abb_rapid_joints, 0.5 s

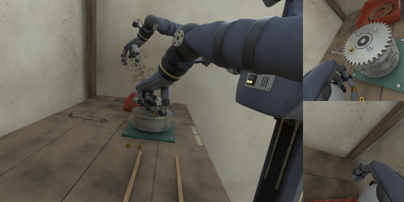R joints 131 49 -122 96 79 -80 79, 595 -336 241, 0 0 -100, 80 -60 0, 61, tips 15 9 124, 24 84 125, 6 85 125, -10 40 66, -21 39 59. L joints 82 47 -80 112 81 -59 9, 508 92 101, 1 0 -100, -56 83 0, 2, tips 17 -34 106, 19 -58 108, 6 -44 65, -9 -41 58, -21 -40 53. Torso joints 643. Base. Camera 572 515 246, -12 -96 -23, -99 11 8
T_ROB_R: MoveAbsJ [131.2,49.5,-122.4,95.8,79.1,-80.2,79.2], vmax, fine, tool0;
T_ROB_R: g_MoveTo 60.7;
T_ROB_R: Set_thumb [15.0,8.9,124.3];
T_ROB_R: Set_index [23.7,84.5,125.3];
T_ROB_R: Set_middle [6.0,84.6,125.1];
T_ROB_R: Set_ring [-9.6,39.9,65.6];
T_ROB_R: Set_little [-21.2,38.7,59.3];
T_ROB_L: MoveAbsJ [82.5,47.4,-80.1,111.7,81.3,-59.0,8.5], vmax, fine, tool0;
T_ROB_L: g_MoveTo 1.8;
T_ROB_L: Set_thumb [17.4,-33.9,106.1];
T_ROB_L: Set_index [18.5,-57.8,107.8];
T_ROB_L: Set_middle [6.3,-43.7,64.9];
T_ROB_L: Set_ring [-9.3,-40.6,57.7];
T_ROB_L: Set_little [-21.2,-39.7,52.9];
Set_torso [643.0];
Set_base [0.0,0.0,0.0];

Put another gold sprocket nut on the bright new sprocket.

T_ROB_R: g_MoveTo 60.4;
T_ROB_R: Set_thumb [15.0,8.5,124.3];
T_ROB_R: Set_index [23.2,84.8,125.4];
T_ROB_R: Set_middle [6.1,84.8,125.1];
T_ROB_R: Set_ring [-9.6,40.0,65.5];
T_ROB_R: Set_little [-20.8,38.7,60.0];
T_ROB_L: MoveAbsJ [87.3,33.8,-79.3,113.0,75.0,-65.8,27.0], vmax, fine, tool0;
T_ROB_L: g_MoveTo 0.0;
T_ROB_L: Set_thumb [18.1,-38.4,104.3];
T_ROB_L: Set_index [19.1,-53.7,105.7];
T_ROB_L: Set_middle [6.3,-45.1,62.7];
T_ROB_L: Set_ring [-10.0,-42.3,56.0];
T_ROB_L: Set_little [-21.3,-41.6,51.0];
Set_base [-0.1,0.0,0.0];
